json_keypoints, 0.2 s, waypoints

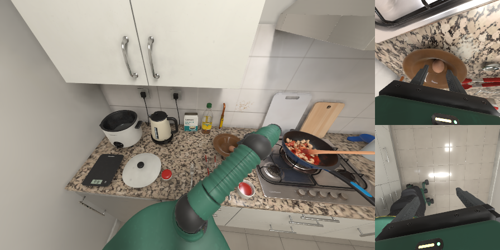R 344 -464 328, 0 0 -100, 0 -100 0, 110. L 434 596 73, -38 32 -87, -64 -77 0, 54. Base. Head 85 42. Camera 41 84 768, 6 74 -67, 100 -9 0
{"right": {"points": [344.1, -464.1, 447.8, 343.9, -399.1, 327.8, 343.9, -529.1, 327.8]}, "left": {"points": [480.6, 558.1, 177.3, 410.7, 567.7, 73.3, 458.2, 624.9, 73.3]}, "base": [0.0, 0.0, 0.000], "head": [1.482, 0.735]}

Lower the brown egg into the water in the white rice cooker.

{"right": {"points": [344.1, -464.0, 447.8, 343.9, -398.9, 327.8, 343.9, -528.9, 327.7]}, "left": {"points": [480.5, 558.6, 176.8, 410.1, 568.0, 73.2, 457.8, 625.0, 72.7]}, "head": [1.481, 0.735]}
